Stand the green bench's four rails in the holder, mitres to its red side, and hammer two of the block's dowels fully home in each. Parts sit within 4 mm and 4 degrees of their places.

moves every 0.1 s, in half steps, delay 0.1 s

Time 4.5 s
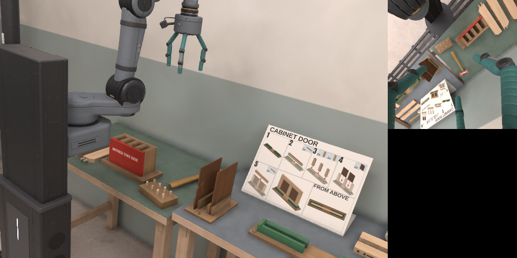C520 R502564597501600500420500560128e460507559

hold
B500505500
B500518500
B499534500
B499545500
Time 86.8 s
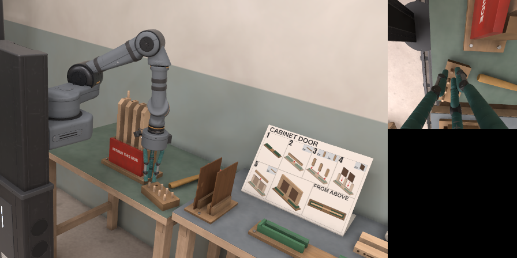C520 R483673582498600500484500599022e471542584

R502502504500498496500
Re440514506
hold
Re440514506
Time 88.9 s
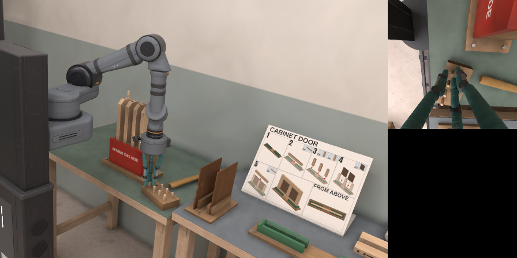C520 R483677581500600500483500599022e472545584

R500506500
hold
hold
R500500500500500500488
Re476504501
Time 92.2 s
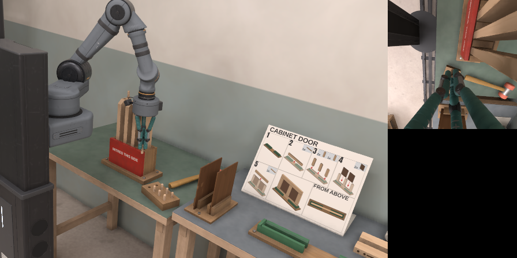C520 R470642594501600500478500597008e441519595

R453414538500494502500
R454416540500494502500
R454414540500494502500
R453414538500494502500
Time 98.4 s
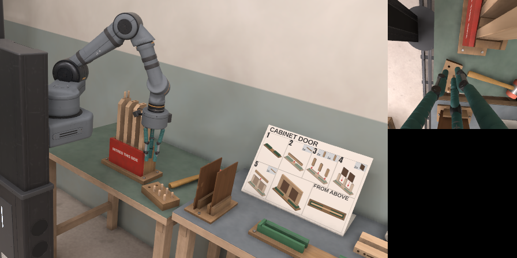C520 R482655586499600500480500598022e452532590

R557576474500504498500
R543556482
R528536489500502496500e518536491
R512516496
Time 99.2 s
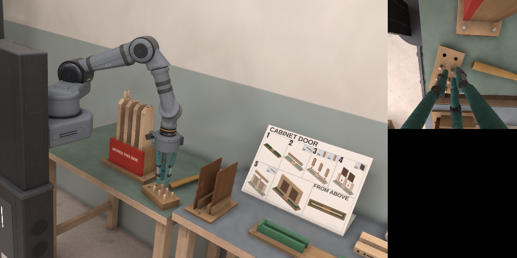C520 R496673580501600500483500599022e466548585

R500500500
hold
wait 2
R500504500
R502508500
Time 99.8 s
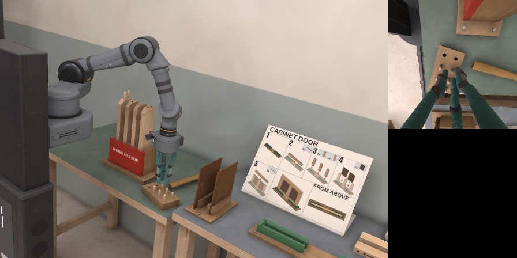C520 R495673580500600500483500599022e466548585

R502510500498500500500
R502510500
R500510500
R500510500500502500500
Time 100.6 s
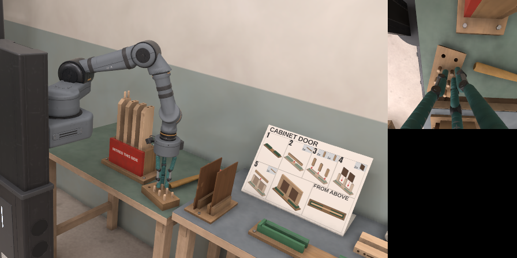C520 R496677580500600499484501599022e468552585

hold
hold
R500500498500500500488
hold
hold
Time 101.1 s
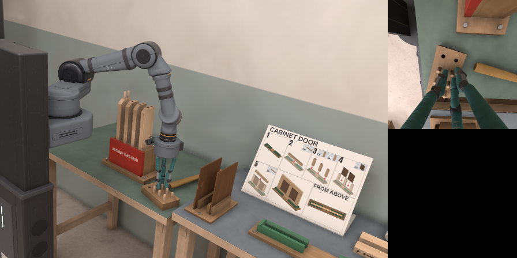C520 R496678580500600499484501599022e469553585

hold
hold
hold
R500502500500500500490
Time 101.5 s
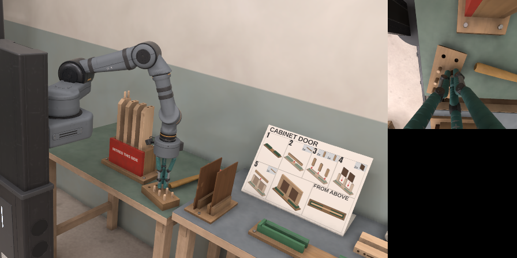C520 R496678580500600499484501599010e469553585

hold
hold
R500502500
hold
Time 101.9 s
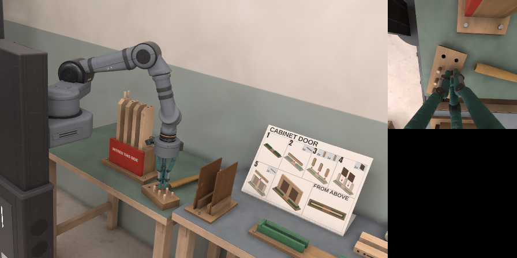C520 R496678580500600499484501599009e469553585

hold
hold
R502502500
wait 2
R502492502
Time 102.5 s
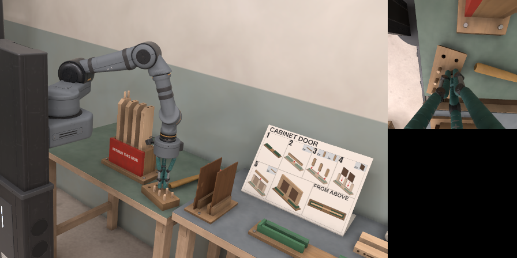C520 R496678580500600500484500599008e469553585

R502480504
R498462508
R497444514
R493426520500498500500
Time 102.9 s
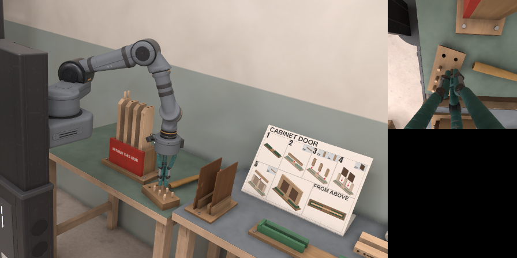C520 R496674581500600499484501599008e467549586

R487416527
R479410531500496502500
R473404533500494502500
R471402535
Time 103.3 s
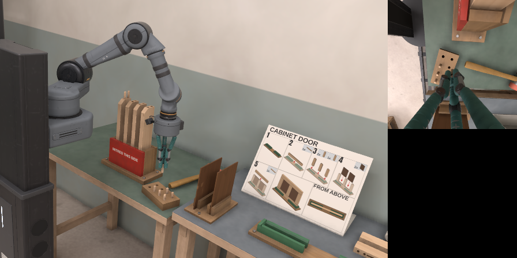C520 R493656586501600499482501598008e457535591

R471400537500496502500
R473402537500494502500
R473402535500494502500
R473402535500496502500
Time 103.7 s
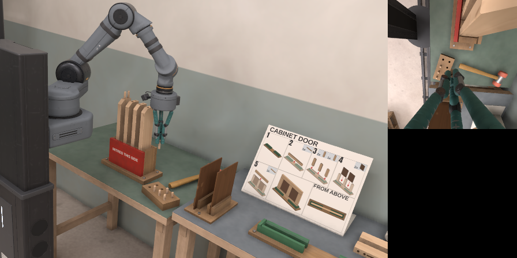C520 R487634594502600499479501598008e442521596

R473400535500496502500
R471400537500494502500
R472402539500494502500
R470412541502494502500
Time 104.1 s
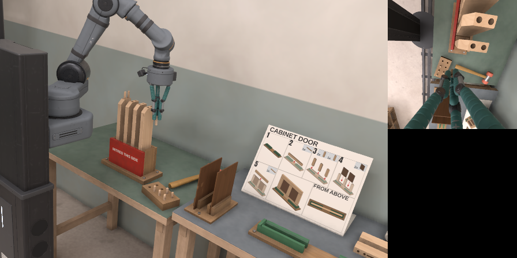C520 R481612602502600499475501597008e427513599

R466424545502494502500
R460444554500494502500
R457464564500492502500
R449486574500490502500
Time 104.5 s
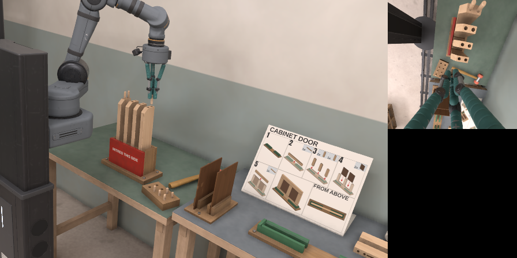C520 R473595612502600500471501596008e416510600

R443504578500490502500
R441516580502488500500
R445518576502490500500
R458514558502492500500
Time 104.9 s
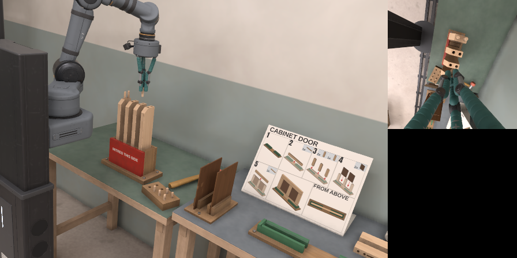C520 R461595629501600500463501593008e409510603

R473508537
R489504516502498500500
hold
hold
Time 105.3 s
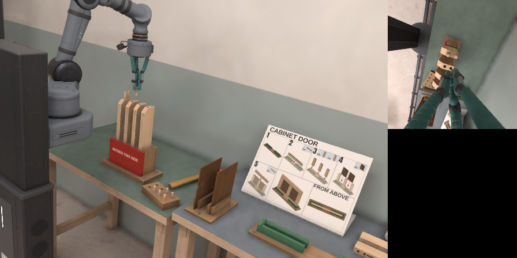C520 R455597638502600500459500591008e406510606

hold
hold
R500502500
R500506498
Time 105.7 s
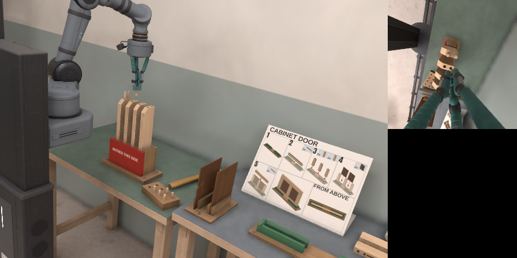C520 R455597638502600501459500591008e406510606

R502510496500500502500
R502514496
R502518494
R502518494498500500500
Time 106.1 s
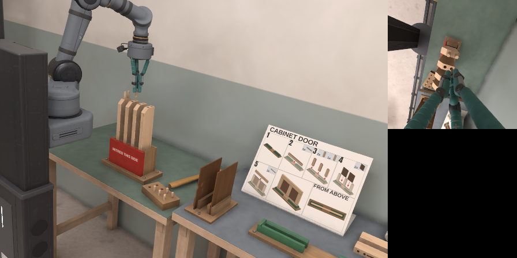C520 R455599637500600501459500591008e407510606

R502516496
R502516500
R500516500
R500514500
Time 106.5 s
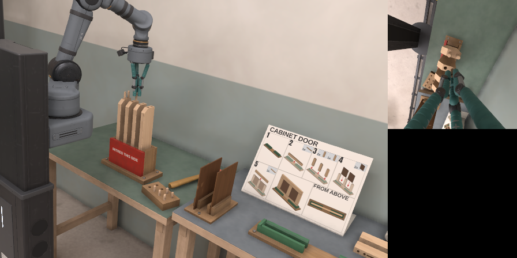C520 R456603637500600500459500591008e409511607

R500510500
R498510500
hold
hold
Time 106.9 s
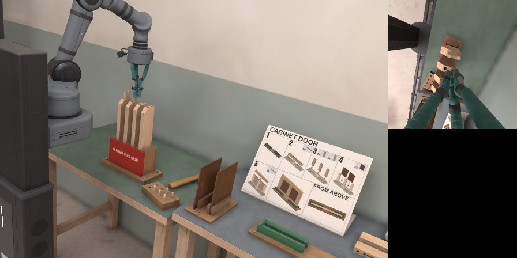C520 R456604637501600500459500591008e409511607

hold
R500510498500500502514
R502514498
R504514498
R504504496
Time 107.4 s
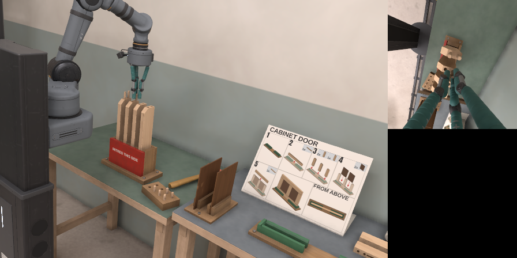C520 R456606636500600500459500591015e409511607

R500478492
R491456486
R469456465500502500500
R450468442498504500500
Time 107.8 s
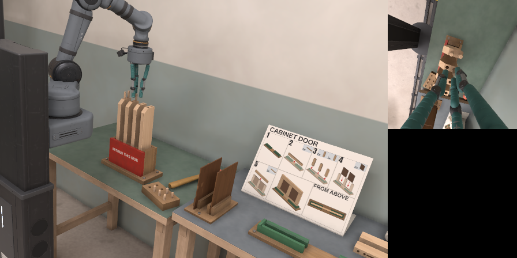C520 R455602635500600500459500591022e407510605

R441478428498504500500
R445488426498504500500
R463506431498504502500
R486524439498506502500
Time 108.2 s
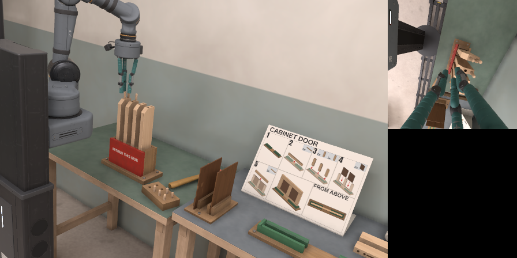C520 R444597621501600500462500593022e392508596

R512546445498506502500
R532564451498506502500
R544574456498506500500
R552580458498506500500
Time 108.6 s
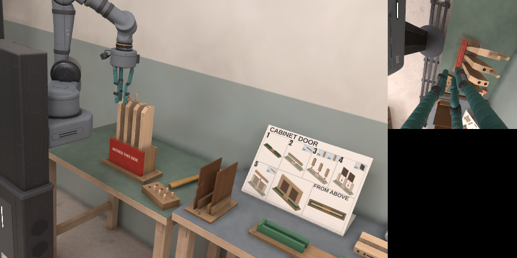C520 R445606608500600500466500594022e393508596

R554582458500508500500
R554582458500508498500
R554582458498506498500
R554580458498506498500
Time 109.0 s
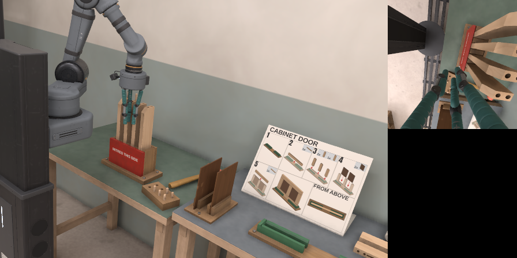C520 R457624599499600500471500596022e415509597

R556580460500508496500
R556582460500506496500e577562473
R554582460500506498500
R550582458500506496500
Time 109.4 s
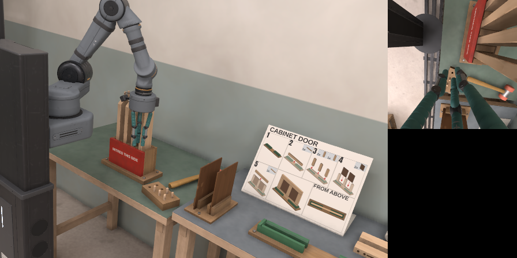C520 R469642590499600500476500597022e437519593

R558582460500506496500
R558582460498506498500
R554578460498506498500
R549572464500506498500
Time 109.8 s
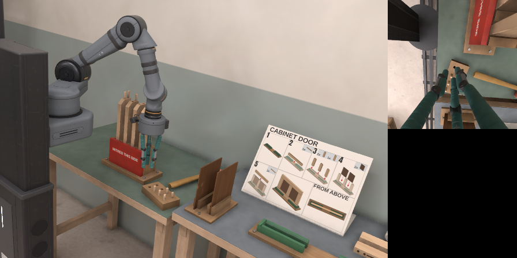C520 R480660581499600499480500598022e455534586

R537554474
R523534485500502496500
R512514494
hold
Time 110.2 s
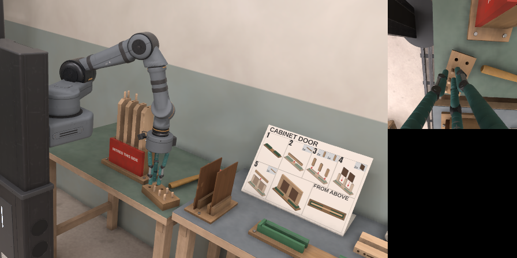C520 R488672575500600500483500599022e466545581

hold
hold
hold
R500502500
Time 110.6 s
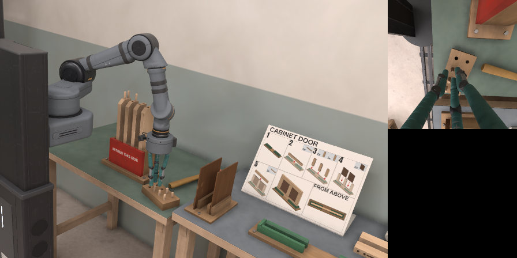C520 R489673574501600499484501599022e466545581

R500504500500502500500
R502508500
R502510502
R500510502
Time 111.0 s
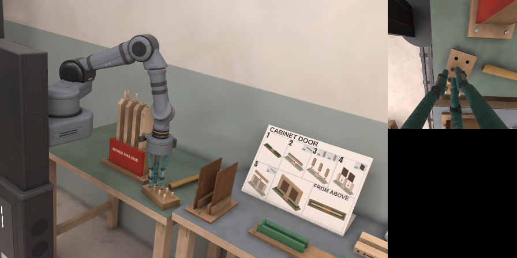C520 R489674574501600499485501599022e466546581

R500510500500502500500
R500512500
R500512500
R500510500
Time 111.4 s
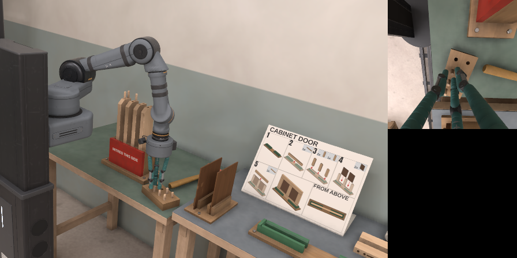C520 R489677574501600499485501599022e467548581

R500508500
R500506500
hold
hold
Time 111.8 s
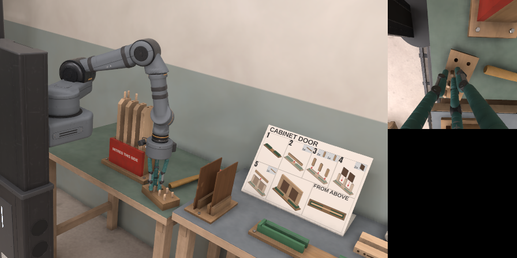C520 R489678574501600499485501599022e468550580

R500500500500500500488
hold
hold
hold
R500502498
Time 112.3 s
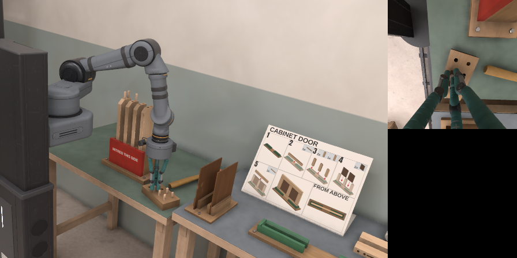C520 R489678574501600499485501599010e468550580

hold
hold
hold
R500500500500500500495
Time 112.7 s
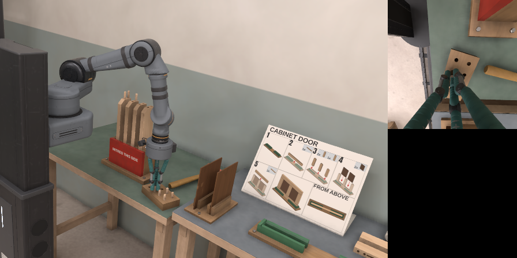C520 R489678574501600499485501599010e468550580

R500502502500500500495
R500502502500500500495
R500502500
hold
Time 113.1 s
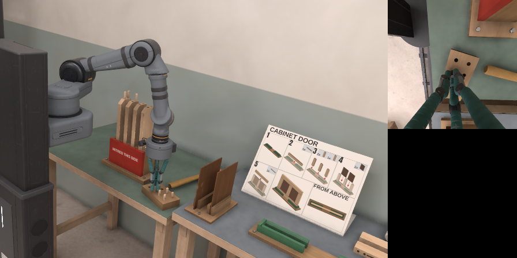C520 R489678574501600499486501599009e468550580

hold
hold
hold
R500492500
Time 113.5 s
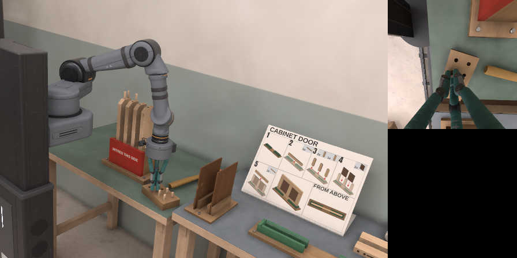C520 R489679574501600500485501599008e468550580

R500482502
R498464506
R496448510
R489436516500498502500
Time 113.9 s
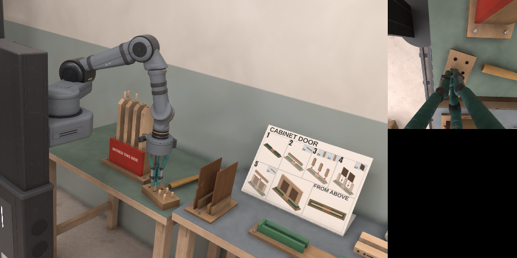C520 R489673575501600499486501599008e466546581

R479428523500496502500
R469422531500494500500
R461418536500494500500
R455414538500494502500
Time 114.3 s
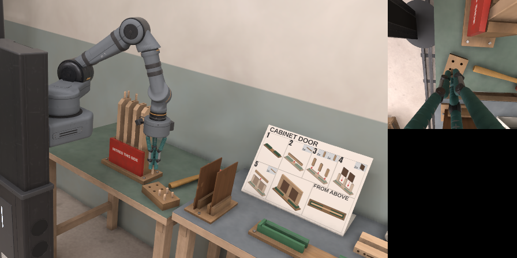C520 R484656581502600499482501598008e456533586

R455414538500494504500e415446529
R457416538500494502500e415450527
R456414540500494502500
R456416540500494502500
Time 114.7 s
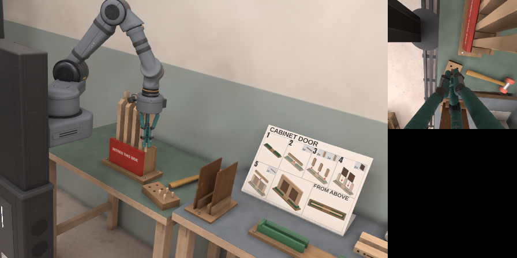C520 R474637589502600499478501597008e438520593

R457416538500492502500
R457416538502492502500
R455416538502494502500
R458416540500494502500
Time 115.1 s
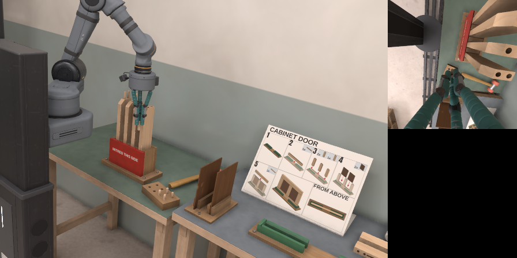C520 R464618598502600500473501596008e418511597

R460416542500492502500
R462424546500492504500
R466436551500492504500
R475458565500492502500
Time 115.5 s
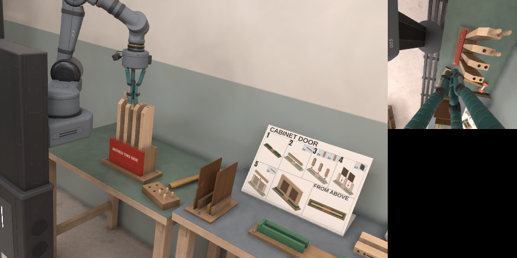C520 R455601607501600500468501595008e401508597

R483480579500492500500
R492500588500492500500
R498510588502492500500
R499512568504492500500
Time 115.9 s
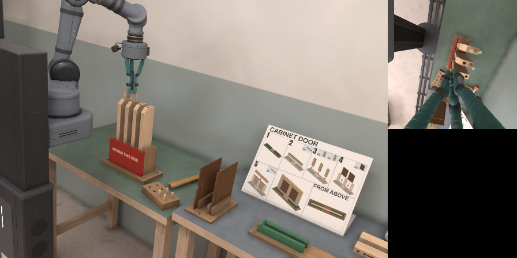C520 R452597624501600498462502592008e400508599

R500508542
R501504520502498500500
hold
hold
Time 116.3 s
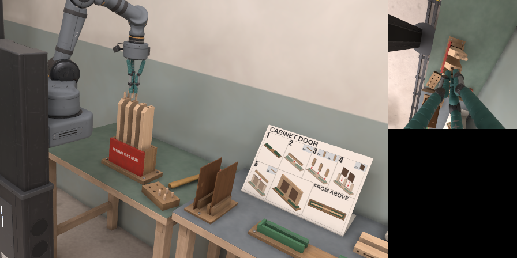C520 R452599632501600500459501591008e403509603

hold
hold
hold
R500502500500504500500
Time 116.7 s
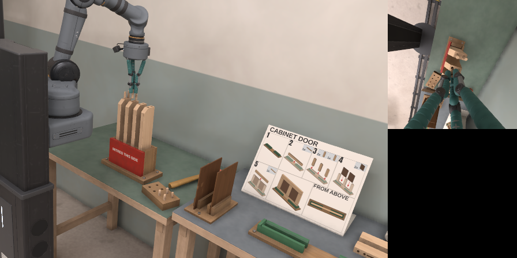C520 R452599632501600500459501591008e403509603

R500504500500508500500
R500508500502514500500
R500512498502520498500
R500516498500518498500
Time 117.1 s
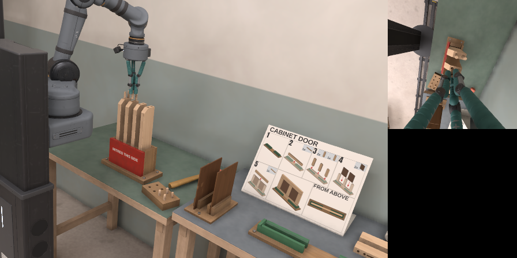C520 R452600632501600501467500594008e403509603

R500516500500510500500
R500516500500506500500
R500516500
R500512500
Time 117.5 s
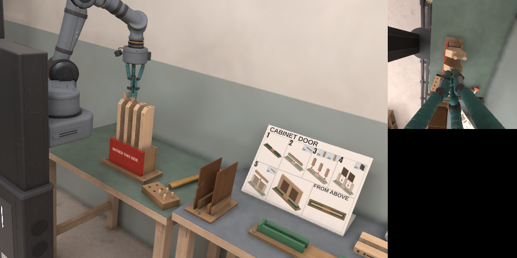C520 R452604632502600500474500597008e404509604

R500508500
hold
hold
R502510500500498500514
R504512500
